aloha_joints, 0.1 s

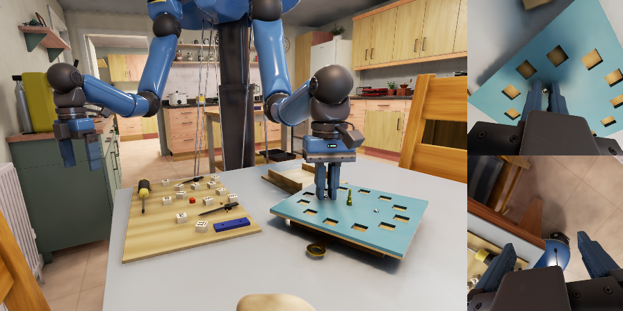R joints -8 28 83 0 -111 7, 590 -148 103, 0 0 -100, 0 -100 0, 94. L joints 33 19 88 0 -107 168, 473 468 53, 0 0 -100, -35 94 0, 14. Torso joints 655. Base. Camera 1005 506 267, -88 -42 -24, -42 91 -5
[0.571, 0.330, 1.543, 0.001, -1.873, 2.928, 0.15, -0.132, 0.494, 1.443, -0.001, -1.936, 0.130, 1.00, 0.655, 0.000, 0.000, 0.000]

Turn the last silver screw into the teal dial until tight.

[0.571, 0.330, 1.543, 0.001, -1.874, 2.926, 0.00, -0.132, 0.494, 1.443, -0.001, -1.936, 0.130, 1.00, 0.655, 0.000, 0.000, 0.000]
